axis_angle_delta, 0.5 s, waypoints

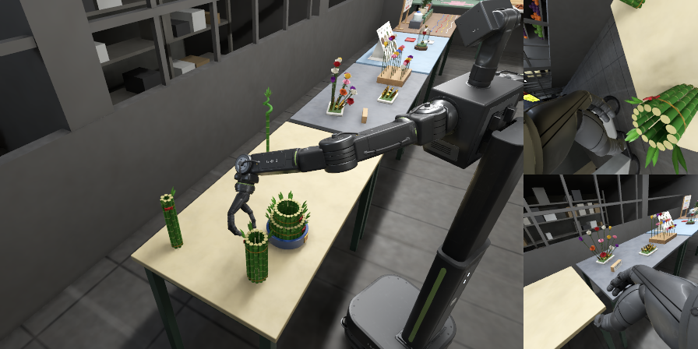R 332 -424 298, 44 63 -64, 82 -58 -1, 42, tips 13 12 105, 17 66 105, 3 67 105, -11 66 102, -23 69 92. L 286 730 249, -71 -2 -71, -28 -91 31, 38, tips 13 -14 105, 18 -64 105, 3 -65 105, -11 -65 102, -23 -66 92. Base. Camera -363 1137 1022, 65 -47 -59, -60 -80 -1

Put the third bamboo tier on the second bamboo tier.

right position: 0.0 0.0 0.0; gripper: 4.3; thumb: 0.0 -0.1 0.0; index: 0.0 0.0 0.0; middle: 0.0 0.0 0.0; ring: 0.0 0.0 0.0
left position: -0.2 -0.1 -6.0; rotation: -0.14 0.02 -0.99 0.2; gripper: 1.7; thumb: 0.1 -1.1 -0.2; index: -0.1 0.8 -0.1; middle: 0.0 0.6 -0.1; ring: 0.0 0.6 0.0; little: 0.0 0.6 0.0
base: 0.0 0.0 0.0
